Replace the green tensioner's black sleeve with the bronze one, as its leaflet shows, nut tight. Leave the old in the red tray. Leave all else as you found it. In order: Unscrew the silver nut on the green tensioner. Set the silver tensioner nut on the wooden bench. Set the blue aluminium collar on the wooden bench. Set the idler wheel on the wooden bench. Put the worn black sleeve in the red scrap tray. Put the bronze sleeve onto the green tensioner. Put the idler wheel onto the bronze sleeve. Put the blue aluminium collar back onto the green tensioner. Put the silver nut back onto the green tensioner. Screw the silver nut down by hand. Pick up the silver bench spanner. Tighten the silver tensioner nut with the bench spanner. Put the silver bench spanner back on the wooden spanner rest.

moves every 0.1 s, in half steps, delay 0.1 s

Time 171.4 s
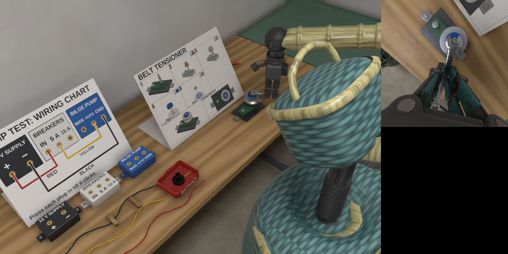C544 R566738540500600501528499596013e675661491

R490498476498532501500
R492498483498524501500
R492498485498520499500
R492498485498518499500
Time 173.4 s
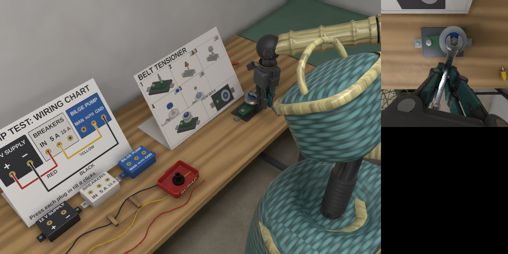C544 R558738529501600500589499545013e667650493

R479498492499526502500e506512502
R481498494499522502500
R481498494499522502500
R481498494499522502500
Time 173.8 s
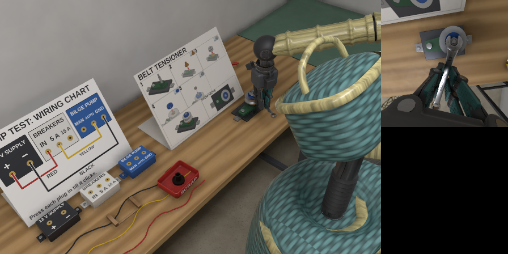C544 R556738528501600500594499534013e664648494

R481500494499522502500
R480500496501522502500
R480500496501522502500
R480498496499520504500
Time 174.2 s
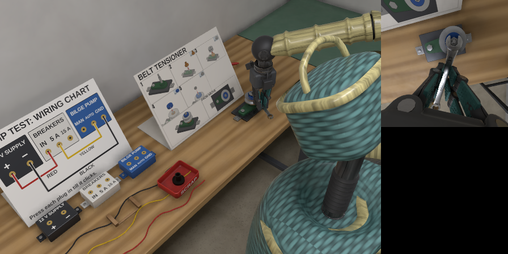C544 R555738527501600500597499526013e662646494

R480498496499520504500
R480498498499522502500
R478498498501524502500
R473500498501532502500e504510501
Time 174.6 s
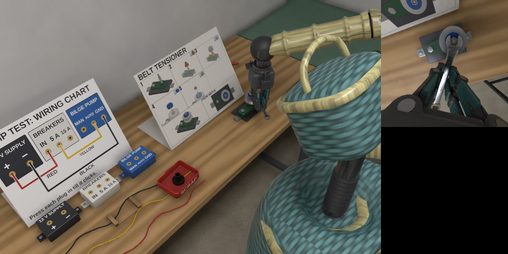C544 R553738527501600499598499518013e660644494

R469498499501538502500e499508504
R473498500499530502500
hold
R485500502501510504500
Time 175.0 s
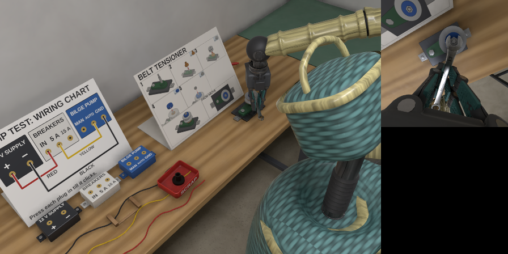C544 R550738527502600499600498503013e657642495

hold
R489500503
R495500503501502504500
R501500502501494504500
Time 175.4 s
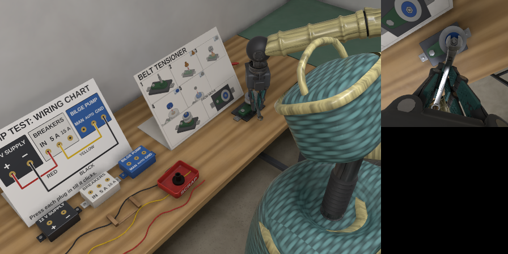C544 R550738526501600500600499503013e657643495

R508500502501488502500
R512500501501484502500
R517500491
R519496477499492502500
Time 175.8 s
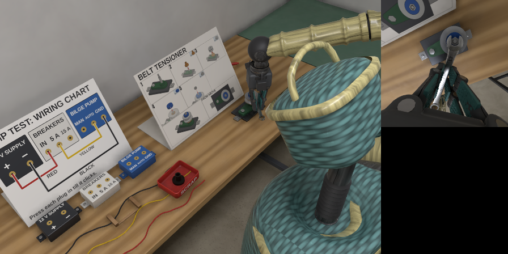C544 R551738526500600500600500510013e662646494

R516480473
R508462473498502499500e519500487
R480460461501508498500e491478495
R449470445501512498500e457454506
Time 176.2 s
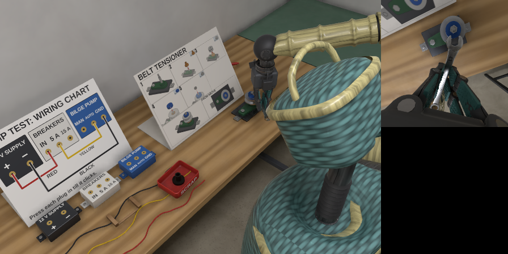C544 R554733520499600500599501511013e667648491

R427486435499516498500e430438513
R418494430498518499500e419438514
R418498426499518502500e411438511
R418500426499518502500e407442510
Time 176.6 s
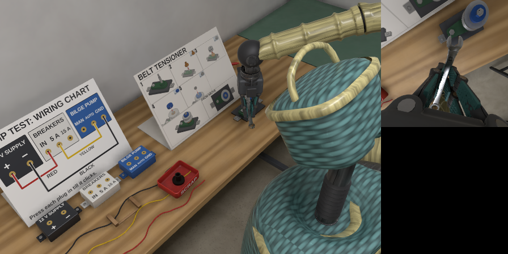C544 R539730506501600500600499499013e654636493

R417500428499520502500e404446507
R415500427499520502500e401450504
R417498428499518502500e398452499
R417500428499518502500e395456496
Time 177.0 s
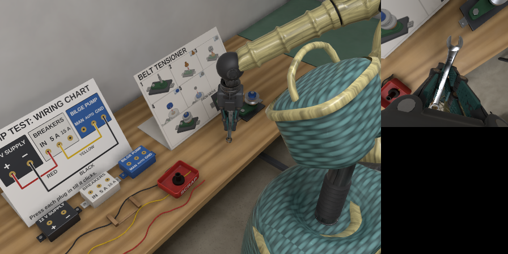C544 R521730491501600500599499485013e633623494

R415500427499520502500e394458492
R415500427498520501500e391462487
R417498428498518501500e392464483
R417498428499520502500e394468477
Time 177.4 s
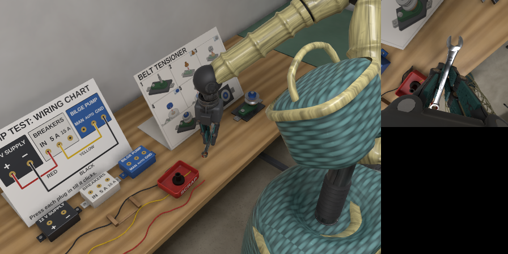C544 R503730476501600500596499471013e609614492

R417500428499522502500e391470472
R415500429499524502500e391472466
R412500430499524502500e394478463
R412500432499520502500e397484461
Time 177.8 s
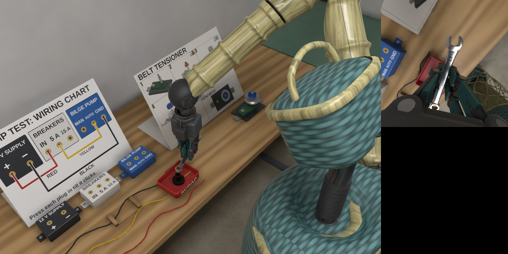C544 R485730460501600500590499456013e585607486

R411500434499516502500e399490462
R410500436499516502500e399494460
R408502437499516502500e402500457
R407504439499516502500e405504455
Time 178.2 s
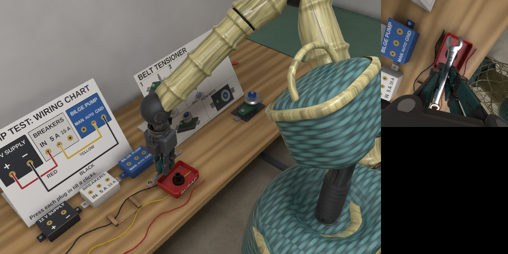C544 R467731446501600500583499445013e563604478

R407502439499518502500e408506452
R407502441499518502500e408508450
R409506442499520502500e411506442
R414514445499522502500e412494416
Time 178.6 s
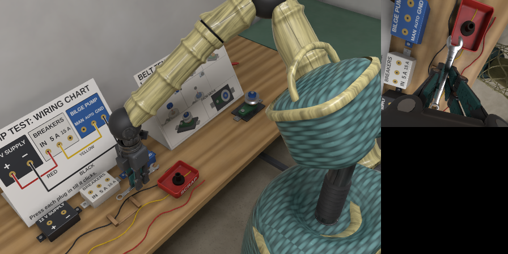C544 R447731433501600500576499434013e543605467

R435536458499514502500e418490405
R458556473501506502500e432504428
R480556490
R495540503
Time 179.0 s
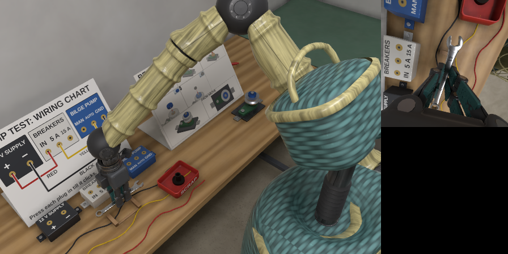C544 R435741425501600500569500428013e525605451

R501518504
hold
R499500498
hold
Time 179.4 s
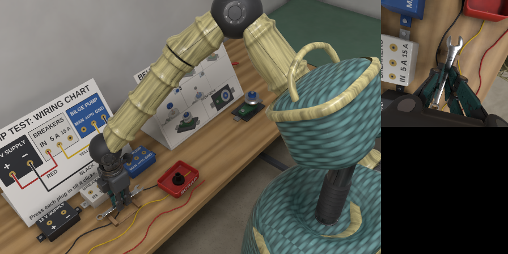C544 R435744426500600500569500428013e522607449

hold
hold
R502512501
R502524499
R503532497
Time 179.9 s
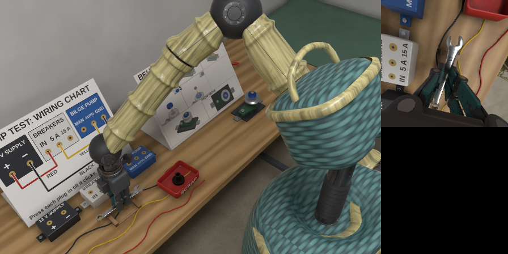C544 R435745426500600500569500428013e521607449

R502532499e483516501
R502526501
R500518500500500500515
R501508498
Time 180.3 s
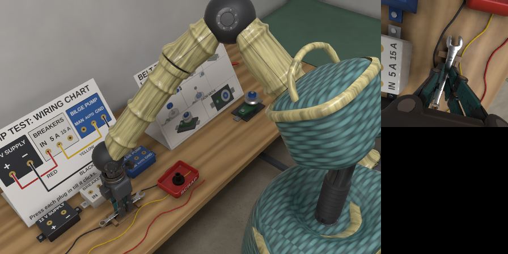C544 R435752425500600500570500428013e518610449

hold
hold
hold
hold
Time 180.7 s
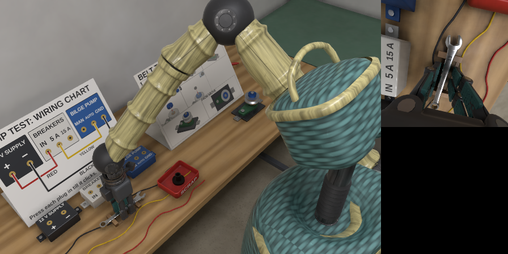C544 R435753425500600500569500428028e517610449

R500484500
R500462500
R502436499e532474503
R506418493500500500540e543466502
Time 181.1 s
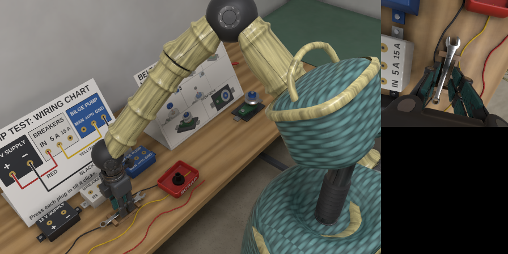C544 R435748425500600500569500428028e519609449

R520414481500500500540e550456494
R535420465501500498540e553452484
R545432455
R547448453e545450461
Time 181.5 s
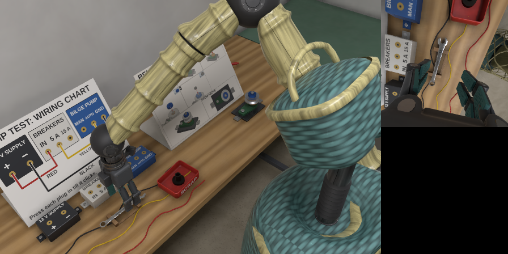C544 R441730420500600500569500428070e530599447

R536466463e533454451
R524480476e519472464
R512490489e510488488
Re504498501
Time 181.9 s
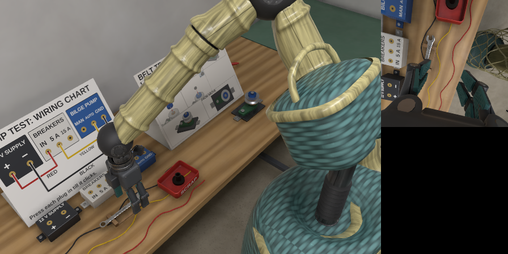C544 R448723413500600501569500428070e537590438

hold
hold
hold
hold
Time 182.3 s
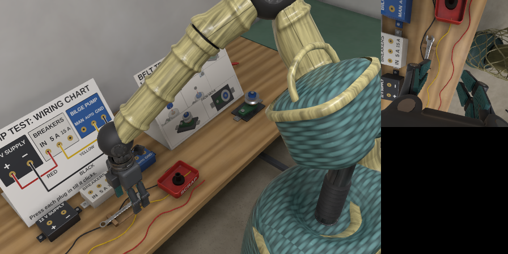C544 R448723413500600500569500428070e538590439

hold
hold
hold
hold
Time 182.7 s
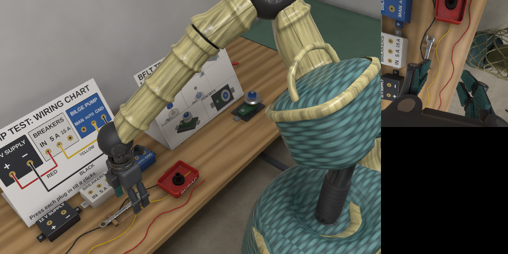C544 R448723413500600500569500428070e538590439

hold
hold
hold
hold
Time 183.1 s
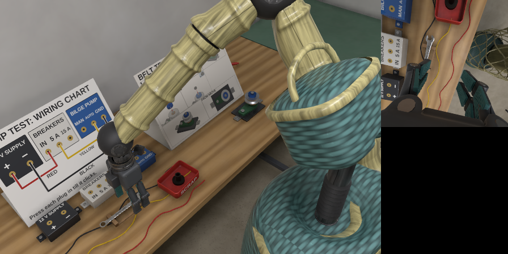C544 R448723413500600500569500428070e538590439

done
